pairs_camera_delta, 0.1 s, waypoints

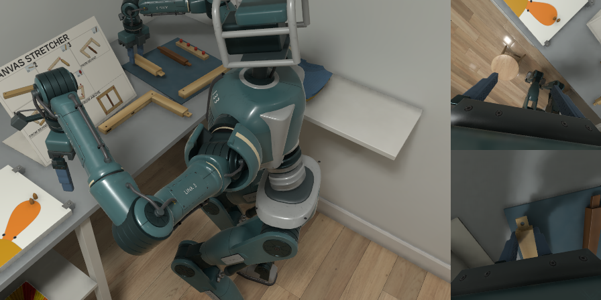R -337 -349 1636, -6 70 71, 65 -51 56, 31. L -322 33 936, -6 71 70, 6 -70 71, 110. Base. Camera 1772, 6 -71 -70

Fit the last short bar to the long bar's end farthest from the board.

R: position x=+9 y=-4 z=-19 rotation rx=+0.1 ry=-0.2 rz=-0.7 grip=-30 | L: position x=+0 y=+0 z=+0 | base forward=+0 left=+0 turn_left=+0.0
